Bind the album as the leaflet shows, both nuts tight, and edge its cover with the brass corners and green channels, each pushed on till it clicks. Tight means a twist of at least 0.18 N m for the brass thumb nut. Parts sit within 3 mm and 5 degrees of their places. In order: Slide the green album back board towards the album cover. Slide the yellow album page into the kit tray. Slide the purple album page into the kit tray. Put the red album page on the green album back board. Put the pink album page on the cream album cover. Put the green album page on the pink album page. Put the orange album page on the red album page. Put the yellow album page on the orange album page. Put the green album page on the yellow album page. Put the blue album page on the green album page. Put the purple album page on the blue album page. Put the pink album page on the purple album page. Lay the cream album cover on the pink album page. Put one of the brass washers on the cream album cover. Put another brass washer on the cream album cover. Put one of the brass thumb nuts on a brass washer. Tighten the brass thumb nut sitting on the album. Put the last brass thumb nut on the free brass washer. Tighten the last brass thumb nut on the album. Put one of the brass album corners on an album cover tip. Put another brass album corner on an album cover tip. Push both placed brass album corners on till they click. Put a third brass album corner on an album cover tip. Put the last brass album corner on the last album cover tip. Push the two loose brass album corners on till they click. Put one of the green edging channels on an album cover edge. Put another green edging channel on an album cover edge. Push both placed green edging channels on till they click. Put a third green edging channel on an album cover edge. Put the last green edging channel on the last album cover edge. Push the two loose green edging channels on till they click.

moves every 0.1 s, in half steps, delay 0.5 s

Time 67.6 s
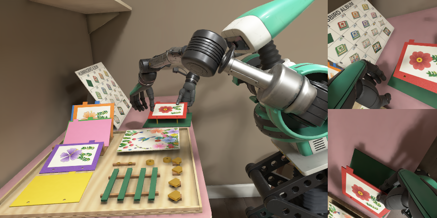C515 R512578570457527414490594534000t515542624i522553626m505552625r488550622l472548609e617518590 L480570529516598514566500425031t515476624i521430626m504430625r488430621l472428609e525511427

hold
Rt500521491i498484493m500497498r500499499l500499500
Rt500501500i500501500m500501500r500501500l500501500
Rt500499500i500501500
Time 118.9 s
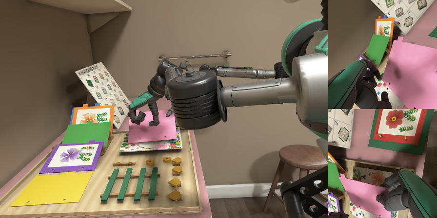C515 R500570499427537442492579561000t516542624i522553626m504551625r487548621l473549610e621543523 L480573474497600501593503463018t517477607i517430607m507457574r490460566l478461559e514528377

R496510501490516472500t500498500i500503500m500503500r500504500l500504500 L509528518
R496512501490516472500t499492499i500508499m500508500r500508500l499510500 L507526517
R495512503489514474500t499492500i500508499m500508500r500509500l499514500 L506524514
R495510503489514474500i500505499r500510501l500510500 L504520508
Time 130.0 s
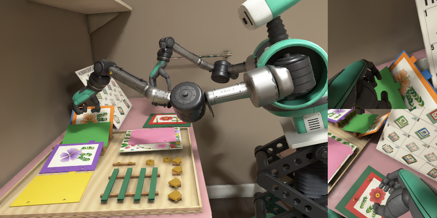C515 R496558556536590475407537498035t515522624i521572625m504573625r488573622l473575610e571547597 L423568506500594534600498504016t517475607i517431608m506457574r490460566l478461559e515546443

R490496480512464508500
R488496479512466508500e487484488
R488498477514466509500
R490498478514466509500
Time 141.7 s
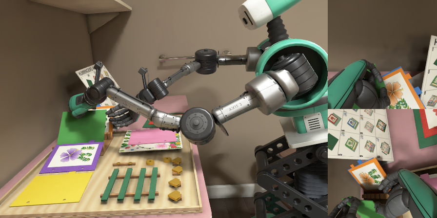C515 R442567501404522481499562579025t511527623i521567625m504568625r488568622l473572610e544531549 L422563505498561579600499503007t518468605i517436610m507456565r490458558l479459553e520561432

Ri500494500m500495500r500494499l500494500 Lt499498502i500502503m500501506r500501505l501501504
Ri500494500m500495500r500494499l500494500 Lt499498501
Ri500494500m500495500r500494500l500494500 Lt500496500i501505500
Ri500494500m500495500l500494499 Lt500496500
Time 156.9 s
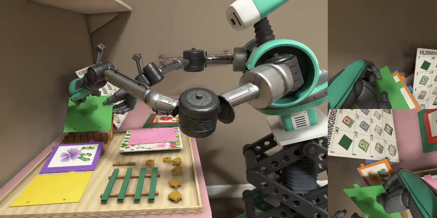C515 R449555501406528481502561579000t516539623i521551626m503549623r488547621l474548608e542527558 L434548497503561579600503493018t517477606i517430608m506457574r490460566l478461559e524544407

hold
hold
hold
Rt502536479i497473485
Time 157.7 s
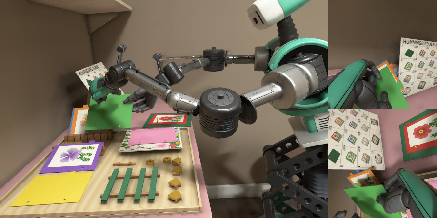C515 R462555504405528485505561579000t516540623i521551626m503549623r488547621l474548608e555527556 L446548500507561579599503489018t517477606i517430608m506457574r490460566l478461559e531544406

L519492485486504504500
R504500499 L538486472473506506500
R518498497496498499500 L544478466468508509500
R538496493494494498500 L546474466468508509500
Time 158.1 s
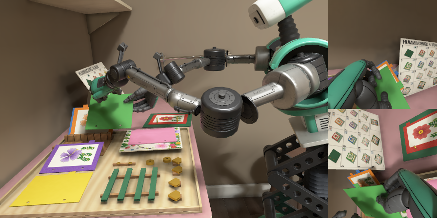C515 R462556504405528485505561579000t516540623i521551626m503549624r488547621l474548608e555527556 L446548500507561579599503489018t517477606i517430608m506457574r490460566l478461559e531544406

R560490489490492497500 L546472468467510506500
R576488486486490498500 L544474468467510506500
R583490484484488497500 L544482468466508508500
R583498484485488495500 L546492468468508509500
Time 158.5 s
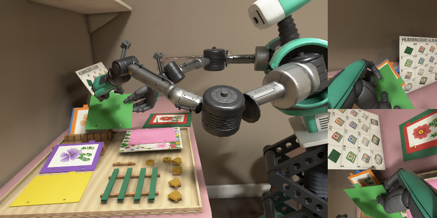C515 R462556503405528485505561579000t516540623i521551626m503549624r488547621l474548608e555527557 L451546496507571570599504486018t517477606i517430608m506457574r490460566l478461559e533540402

R581510483487490496500 L544510468468510507500
R576528484487490496500 L544528468467510506500
R569544486487490496500t501536479i497472484r501497499 L544548468467508506500e522494471
R561552488489492496500 L543564470468508507500
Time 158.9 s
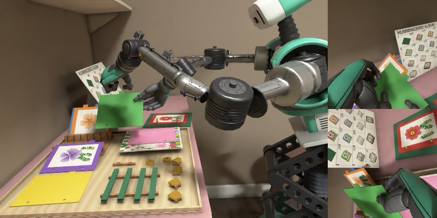C515 R476554500407528476501567574000t516540623i521551626m503549624r488547621l474548608e558527567 L460542488506586551597506478018t517477606i517430608m506457574r490460566l478461559e535535397

R543548490492494498500 L538578472471508506500
R523544495 L535586475474508504500
R509536499498498499500 L532590477477506505500
R503526499 L527584479480504504500
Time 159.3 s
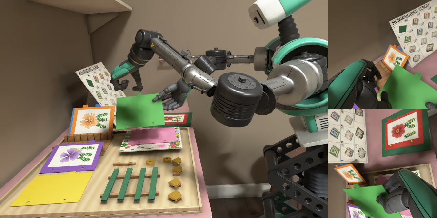C515 R493558497410528466497574567000t516540623i521551626m503549624r488547621l474548608e561531574 L469545480502596529595507471018t517477606i517430608m506457574r490460566l478461559e539533392

R502514501 L518552489487504502500
hold
hold
hold
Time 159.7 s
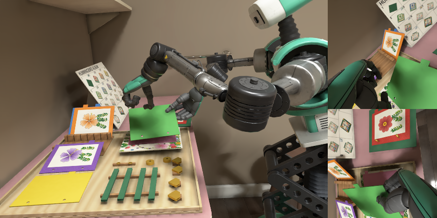C515 R500568495412527461496577563000t515540623i521551626m503549624r488548622l474548608e562536576 L477562473498600509593505464018t517477606i517430608m506457574r490460566l478461559e544536386

Rt500519492i499485493m501496498r500498499 L505510506
Rt501500500i500499500m500499500r500499500 L510522514
R498502499493506489500t500499500i501501500m500501500r500501500l500501500 L514526517
R497506501488512479500t501499500i503501500m500502500r500503500l500502500 L514524517
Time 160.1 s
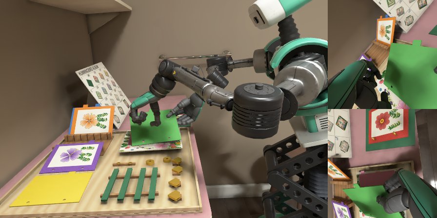C515 R501570495412527461496578563000t515540623i521551626m503549624r488548622l474548608e562537576 L480572470497600501592504462018t517477606i517430608m506457574r490460566l478461559e545537385

R496508501485512474500t500499500i501502500m500503500r500504500l500503500 L512524516
R496508501483512474500t500498500i500502500m500503500r500504500l500504500 L512526516e497504503
R496508501483512474500t500492500i500512499m500510500r500511500l498512501 L514526517e497504503
R497506501483514476500i500510500m501510501r500511500l499510501 L512522514e496506505
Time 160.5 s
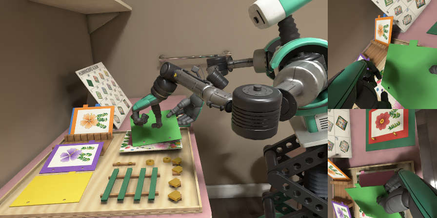C515 R500571495412529462499579561000t515537624i520552626m503550624r488547622l474548608e562537576 L482575473497600501592503462018t517477606i517430608m506457574r490460566l478461559e545539386

R496506501484514476500t500496500i500507499r500509500 L509522511e497508503
R496508501485512474500i500501500r500505500l500506500 L506520506
R495508503483512474500t500501501l500505500 L503516503
R495508503483512474500l500504500 L502512501
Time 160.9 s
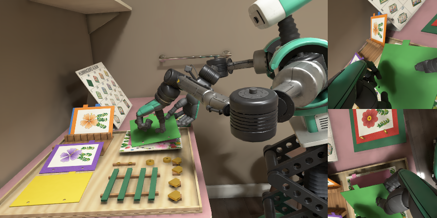C515 R500573495415539465518584552003t515536624i521554626m503553624r488552621l474551608e562539575 L484580476497600501592504462018t517477606i517430608m506457574r490460566l478461559e544540386

R495506503485512474500 L502512501t500500501i499500500
R494506500484512476500 L502514501
R496504501490508486500
Rr500499500l500495499 L502510501
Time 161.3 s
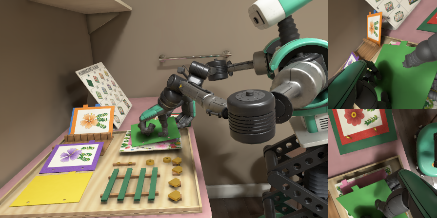C515 R499575496420551468538584539017t515530624i521563625m504562625r488563621l472563609e561542574 L486585478497600501592504462018t517476606i517430608m506457574r490460566l478461559e543541387

Rm501501501l500494499 Lt501500501
Rl500493499 Li500500501
R501496498m501502501l500492499
R518498502l500492499
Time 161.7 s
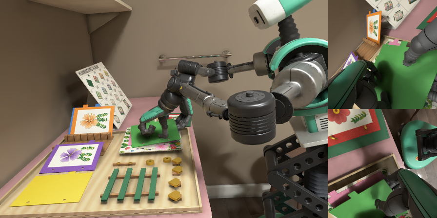C515 R498577496428561468556579525016t515531625i521563625m504562625r488564621l473570610e561544572 L486586478496600502592504462018t516476606i517430607m506457574r490460566l478461559e543542387

R538496506r500497499l501494499 Lt501501501
R549492509m499501500r500496499l500499500 L502504501t501501501
R554484509m499500500r500495499l500503501 L502494501i499499502
R550460507m499498499r500499500 L502454501
R540438506r500501500 L500418500
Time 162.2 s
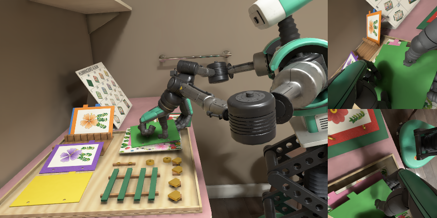C515 R499577496428561468556579525016t515531625i521563625m505562626r487565622l472566609e561545573 L486586478496600502592504462017t517476606i517430607m506457574r490460566l478461559e543542387

R524452503l500501500 L501434498t499500499i500500499
L503476499
R500498500
hold
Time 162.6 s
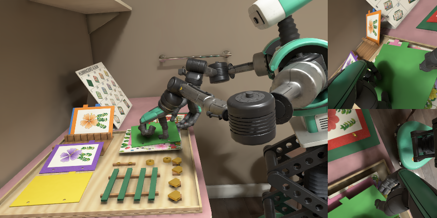C515 R509575498427561468556579525017t515531625i521563626m504564626r487562621l473563609e564544578 L486585478497600501592503462018t518477607i517430608m506457574r490460566l478461559e543541387

hold
B504501502
B510503505
B517504509
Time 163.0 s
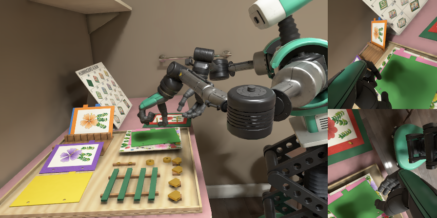C515 R514567498428561468556579525017t515531625i521563626m504563625r487563621l473565609e564542578 L486575478497600501592504462018t517477606i517430608m506457574r490460566l478461559e543539388

B524506513
B529507515
B532508517
B533508518
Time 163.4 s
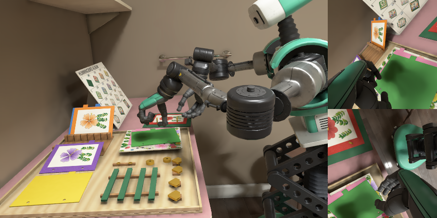C515 R513567498428561468555579525017t515531625i521563626m504563625r487563621l473565609e561542578 L486574477496600501593504462018t517477606i517430608m506457574r490460566l478461559e541539387

L500498500 B534509518
R500500500 B532508517
B529507515
B523506512
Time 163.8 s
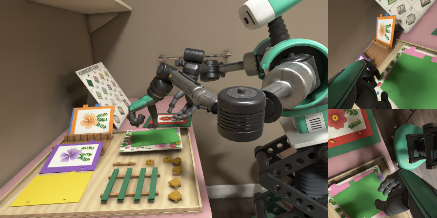C515 R501567494429561465555579527017t515531625i521563626m504563625r487563621l473565609e545542575 L474575472497600501594504466018t517477606i517430608m506457574r490460566l478461559e533539384

B517504509
B510502505
hold
hold
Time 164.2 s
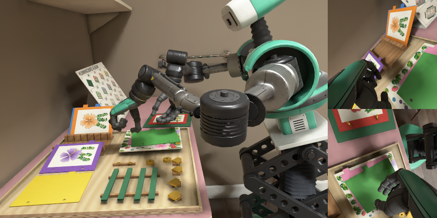C515 R486567487431561461553579530017t515531625i521563626m504563625r487563621l473565609e527542571 L460575464497600501596503471018t517477606i517430608m506457574r490460566l478461559e525539379

hold
hold
hold
R496488505499516497500t500496500i500504500m500504500r500505500l500505500 Lt500499500i500501500
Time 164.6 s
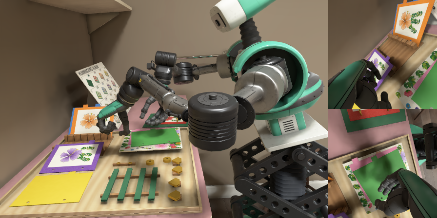C515 R479567484432561460553579531017t515531625i521563626m504563625r487563621l473565609e520542569 L454575460497600501596503473018t517477606i517430608m506457574r490460566l478461559e521539377

R493474510497532497500t500490500i500510500m500510500r500510500l500510500 Lt501496499i501504499m500500499r500500499l500500499
R491470510497538497500e492466491 Lt500498500i500502500m500499500r499500500l501500500
R490472512497538495500e494458494 Lt501495499i501505498m500500498r500499499l501500499
R489470513497538495500e494460494 Lt500501501i500499501m500500501r500500501l500500501
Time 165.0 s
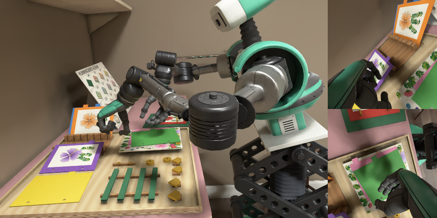C515 R480567484432561460552579531017t515531625i521563626m504563625r487563621l473565609e520542569 L455575460497600501596504473018t517477606i517430608m506457574r490460566l478461559e521539378

R490470512497538495500e495456494 L497494503502500501500l500500501
R488472511497538497500e496462492 L481466526509498499500
R488470511497538497500e497470491 L464434547518494495500
R489474513497538497500e498466493 L456424561525492495500
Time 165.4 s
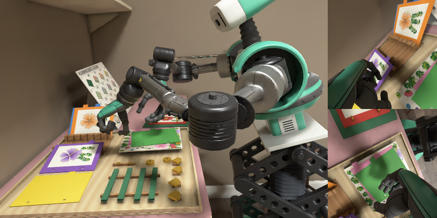C515 R478563486426562474560578517035t515522625i521572626m504572625r487572622l473574609e519536567 L455575460497600501596504473015t517474606i517432607m506456573r490460565l479461559e521539378

R488474513497538497500e500462494 L449428568526492496500
R488476511496538499500e499472489 L446440573528492496500
R489478509496538499500e499480489 L442454576533492496500
R489480509496538499500e501468490 L439472581535492494500
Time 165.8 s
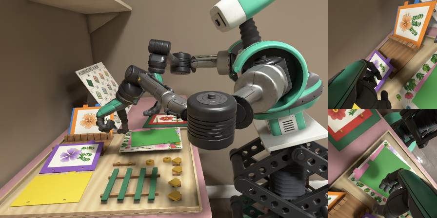C515 R476557489424564492564577500037t515521625i521573626m504573625r487573622l473575609e518530566 L453572462497600504596504474015t517475607i517432608m506457574r490460566l479461560e520539379

R488480511498538499500e502464492 L436488585535490494500
R488480513498538499500e503466490 L438504585535490496500
R488480513496538499500e505462491 L438514585535490496500
R488478513496538501500e505466491 L436518585535490496500
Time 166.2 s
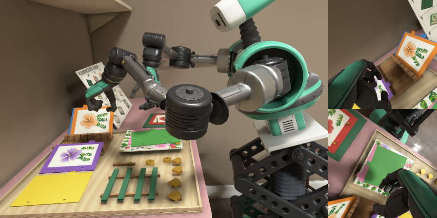C515 R473551493426566514563575477037t515521625i521573626m504573625r487573622l473575609e518522564 L441556480501597525598504481016t517475607i517432608m506457574r490460566l479461560e507537394

R488482513496538501500 L438522583533490496500
R486484512497538501500 L443516574530490497500
R486486510497538501500e503482490 L453514563526490498500
R488486511497538501500e507470492 L472508535517494499500
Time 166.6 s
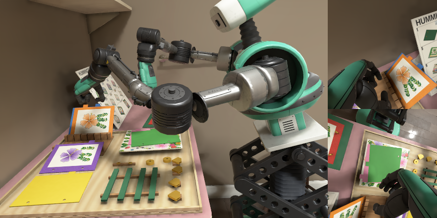C515 R471547496434568533554573459037t515521625i521573626m504573625r487573622l473575609e518514562 L429554499504587549599502488016t517475607i517432608m506457574r490460566l479461560e500540409

R488486511497538503500e505476491
R488488511497538503500e501488490
R486488512497538503500e499494489 L501500498
R485488514497538503500e500494492
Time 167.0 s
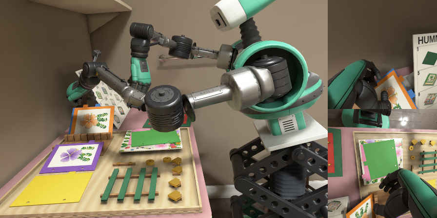C515 R468544500446568549540572443037t515521625i521573626m504573625r487573622l473575609e519510559 L416557517504574567600500494016t517475607i517432608m506457574r490460566l479461560e498544425

R485490514497538503500e499494489
R488490513497538503500e500494492
R488490513497538503500e502490492
R487494515499538504500e500496492
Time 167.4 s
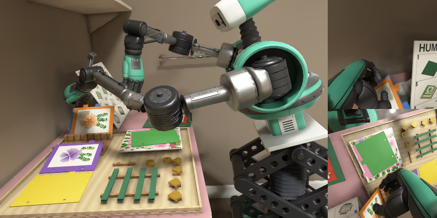C515 R466542502458569559524571434037t515521625i521573626m504573625r487573622l473575609e519507558 L414558520503571571600500496016t517475607i517432608m506457574r490460566l479461560e497544426

R485494514498538506500e502496494
R485498514498536506500
R487494515496536505500
R487496515496538505500
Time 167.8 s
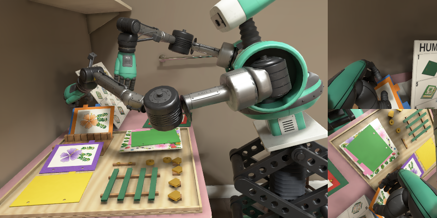C515 R464540505475570567502570428037t515521625i521573626m504573625r487573622l473575609e519506556 L414558520503571571600500496016t517475607i517432608m506457574r490460566l479461560e497544426

R487496515498538506500
R487496515498538506500
R487496515496538507500
R486498517496538507500
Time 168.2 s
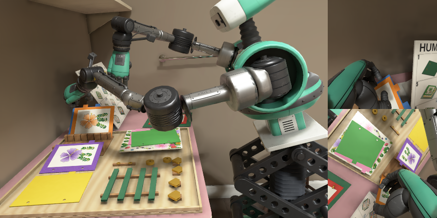C515 R461539509493571570480568429037t515521625i521573626m504573625r487573622l473575609e519505554 L414558520503571571600500496016t517475607i517432608m506457574r490460566l479461560e498544426

R486498517498536508500
R486500517498536508500
R487500515498538508500
R489500515498538508500e502494501
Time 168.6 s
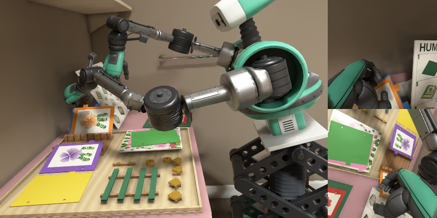C515 R459538512512573567455565438037t515521625i521573626m504573625r487573622l473575609e519505553 L414558520503571571600500496016t517475607i517432608m506457574r490460566l479461560e498544426

R488500517498536508500
R488500517498536508500
R488502517498538508500
R488502517497538510500
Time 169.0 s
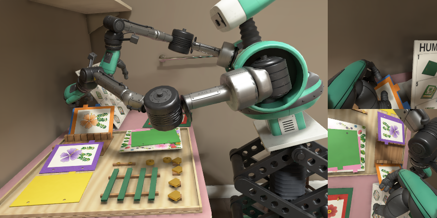C515 R456538515524575561439561450037t515521625i521573626m504573625r487573622l473575609e519505553 L414558520503571571600500496016t517475607i517432608m506457574r490460566l479461560e498544426

R488502517497536510500
R488502517495536509500
R490502518495538509500
R490500518497538510500
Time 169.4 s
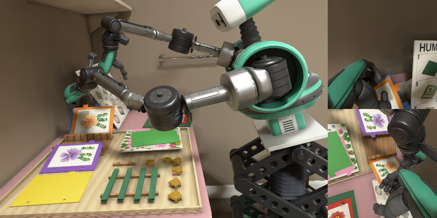C515 R454538519537579549422556470037t515521625i521573626m504573625r487573622l473575609e519505553 L414558520503571571600500496016t517475607i517432608m506457574r490460566l479461560e498544426

R490502518497536510500e503496509
R491502516497536510500e505496510
R491502516496536511500e501498511
R490502518497536510500e503498509
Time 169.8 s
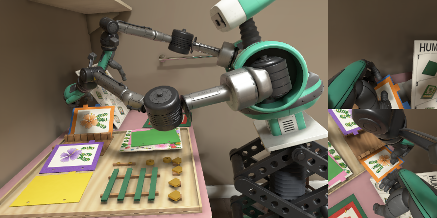C515 R452539522543582537414550489037t515521625i521573626m504573625r487573622l473575609e519506554 L414558520503571571600500496016t517475607i517432608m506457574r490460566l479461560e498544426

R490502518497536510500e503500509
R490502518496538511500
R493504517496538511500
R492502518496536511500
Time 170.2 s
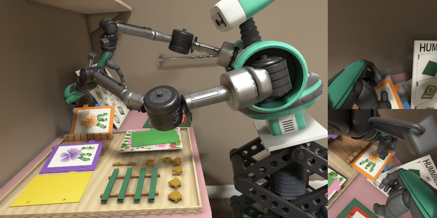C515 R450540525546586522411544512037t515521625i521573626m504573625r487573622l473575609e520505556 L414558520503571571600500496016t517475607i517432608m506457574r490460566l479461560e498544426

R493502517496536511500
R493502517494536511500
R495502517494534511500
R497500510498520506500
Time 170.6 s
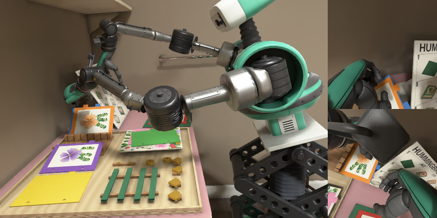C515 R447541528542591505415537538037t515521625i521573626m504573625r487573622l473575609e520506559 L414558520503571571600500496016t517475607i517432608m506457574r490460566l479461560e497544426

hold
hold
R500498500500500500500
hold
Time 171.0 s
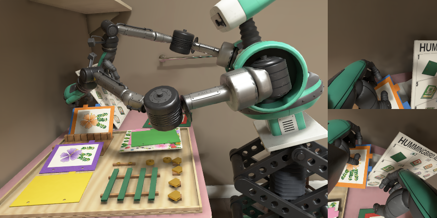C515 R445541531535593493424533556037t515521625i521573626m504573625r487573622l473575609e521506561 L414558520503571571600500496016t517475607i517432608m506457574r490460566l479461560e497544426

R499500504499508504500
R497502510498522508500
R495502515496532511500
R493502517496536511500e508496513
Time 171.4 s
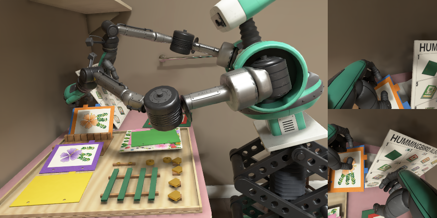C515 R444542532532594489429532563037t515521625i521573626m504573625r487573622l473575609e521506562 L414558520503571571600500496016t517475607i517432608m506457574r490460566l479461560e497544426

R493502517496538511500
R493500515496538513500
R495500515494536513500
R495500515494534513500
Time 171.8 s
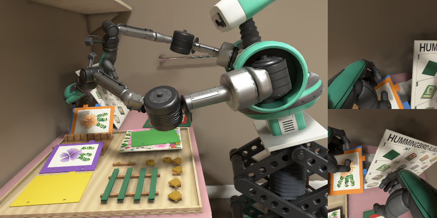C515 R444542534527595485435530570037t515521625i521573626m504573625r487573622l473575609e521507564 L414558520503571571600500496016t517475607i517432608m506457574r490460566l479461560e497544426

R495500515496536513500
R493500515496536513500
R493500515496536513500
R493500515494536513500
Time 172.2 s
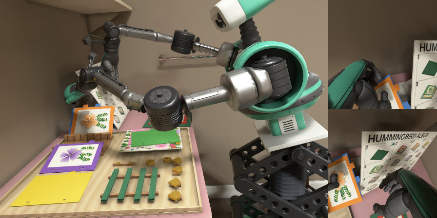C515 R441542536512596476453527584037t515521625i521573626m504573625r487573622l473575609e522506567 L414558520503571571600500496016t517475607i517432608m506457574r490460566l479461560e497544426

R495500515494534513500
R495500515496534513500e504496508
R496500511496530511500
R498498508497524510500
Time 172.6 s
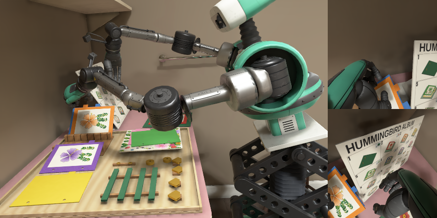C515 R440542539498596471472527592037t515521625i521573626m504573625r487573622l473575609e523507569 L414558520503571571600500496016t517475607i517432608m506457574r490460566l479461560e497544426

R499500504498514506500
R499500502
hold
R500498500500500500500
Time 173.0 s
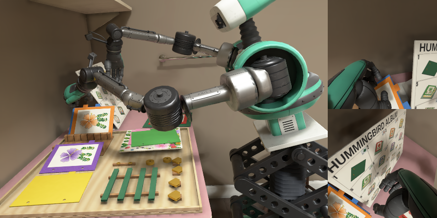C515 R437543543479593470496530595037t515521625i521573626m504573625r487573622l473575609e524507571 L414558520503571571600500496016t517475607i517432608m506457574r490460566l479461560e498544426

hold
hold
L499516531498500499500
L496534560495500496500
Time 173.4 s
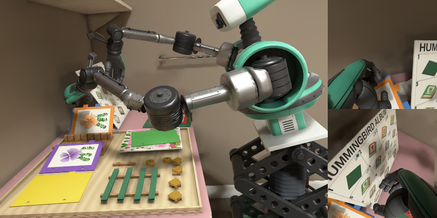C515 R437543544473592471503531595037t515521625i521573626m504573625r487573622l473575609e524507571 L414558520503571571600500496016t517475607i517432608m506457574r490460566l479461560e498544426

L499540563
L500534546
L502526528
L501514517
L500506506
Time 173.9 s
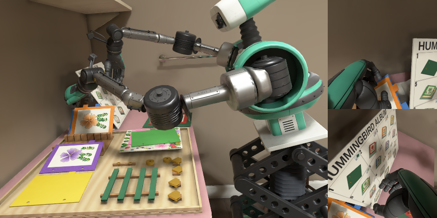C515 R437542543473592471503531595037t515521625i521573626m504573625r487573622l473575609e524507571 L414562526504572570600498496016t517475607i517432608m506457574r490460566l479461560e497544433

hold
hold
hold
Lt500497500i500503500
